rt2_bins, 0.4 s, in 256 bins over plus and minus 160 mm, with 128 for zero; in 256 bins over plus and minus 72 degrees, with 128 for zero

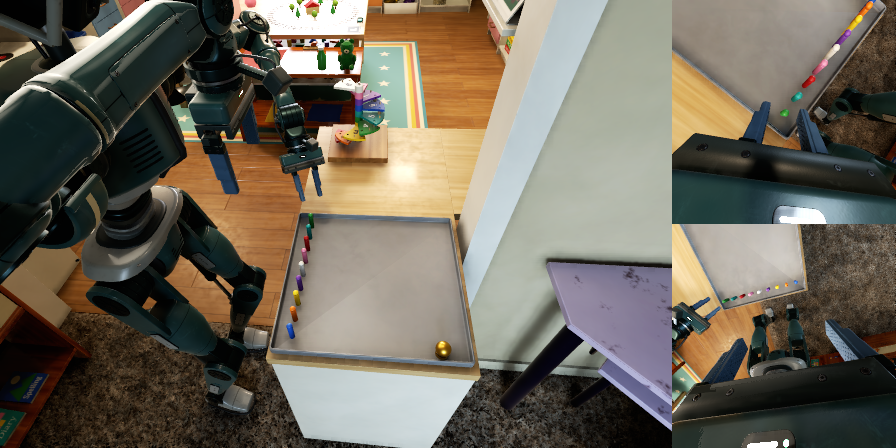R 332 -120 469, 0 0 -100, 0 -100 0, 110. L 361 176 125, 24 -48 -85, -89 -46 1, 38. Base. Camera 531 -546 801, -10 67 -74, 99 10 -4

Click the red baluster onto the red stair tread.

0 128 128 128 128 128 128 0 121 82 109 127 128 110 166 128 128 128
